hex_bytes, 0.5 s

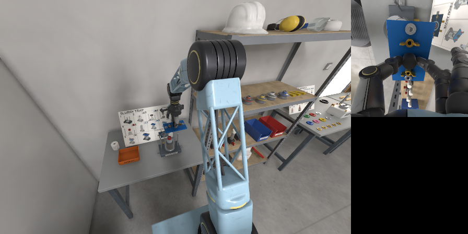R -6 612 714, 0 100 0, -28 0 96, 25, tips 0 -26 175, 30 100 175, 0 23 178, -30 99 175. Camera 1656, 0 61 79, 100 0 0

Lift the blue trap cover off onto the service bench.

440A9FA28800800800EE6800800800800800800800800800800800800
